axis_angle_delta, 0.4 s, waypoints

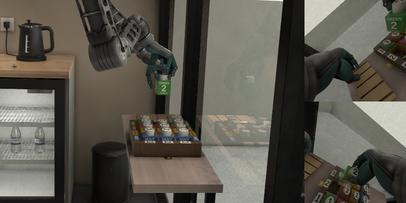R 357 84 248, 8 0 -100, 100 -3 8, 27, tips 14 26 124, 24 68 126, 6 69 125, -10 42 56. L 355 291 165, 0 0 -100, -98 18 0, 20, tips 15 -29 124, 24 -64 125, 6 -64 125, -10 -40 66. Base. Camera 116 -1829 582, 10 97 -22, 99 -10 4

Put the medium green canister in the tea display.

right position: -0.1 0.5 -11.3; rotation: -0.72 -0.38 0.58 0.2; gripper: 1.3; thumb: 0.1 1.4 -0.4; index: -0.2 -0.8 -0.2; middle: 0.0 -0.5 -0.2; ring: 0.0 0.1 -0.1
left position: 0.0 -0.1 0.0; rotation: -0.99 -0.05 -0.15 0.1; gripper: 2.0; thumb: 0.0 0.0 0.0; index: 0.0 0.0 0.0; middle: 0.0 0.0 0.0; ring: 0.0 0.0 0.0
base: 0.0 0.0 0.0
